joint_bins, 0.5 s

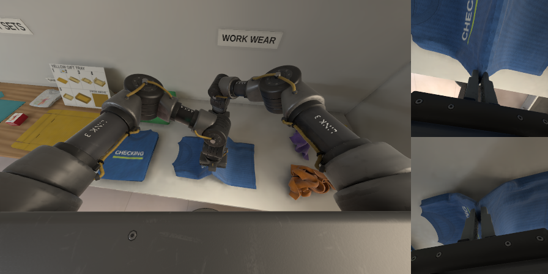R joints 85 -3 -121 53 -62 14 -21, 608 -68 157, 0 0 -100, -13 -99 0, 8. L joints 82 -9 -112 100 -70 -12 10, 366 -34 158, 0 0 -100, -14 -99 0, 6. Torso joints 882. Base. Head 0 56. Camera 122 0 786, 56 0 -83, 0 -100 0

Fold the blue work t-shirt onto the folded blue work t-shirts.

145 130 136 138 115 134 131 13 151 131 138 145 124 146 142 0 127 128 128 128 128 128
